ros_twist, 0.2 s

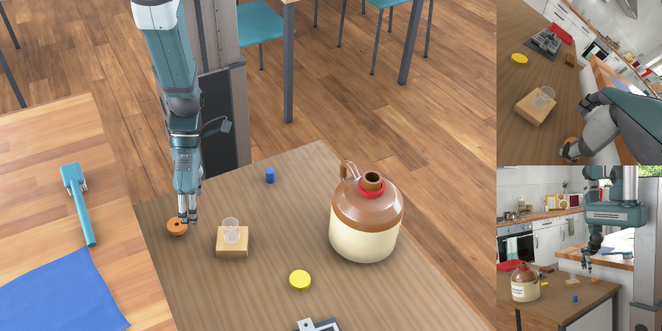R 411 -198 886, -1 0 -100, 86 -52 0, 67, tips 15 6 125, 24 88 126, 7 88 125. Camera 1121 -338 1681, -67 26 -69, 41 91 -5

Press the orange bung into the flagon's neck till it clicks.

twist: {linear: {x: -0.067, y: -0.124, z: -0.115}, angular: {x: 0.02, y: -0.05, z: -0.40}}
gripper: {position: 0.067}
thumb: {thumb_x: 0.000, thumb_y: 0.000, thumb_z: 0.000}
index: {index_x: 0.000, index_y: 0.000, index_z: 0.000}
middle: {middle_x: 0.000, middle_y: 0.000, middle_z: 0.000}
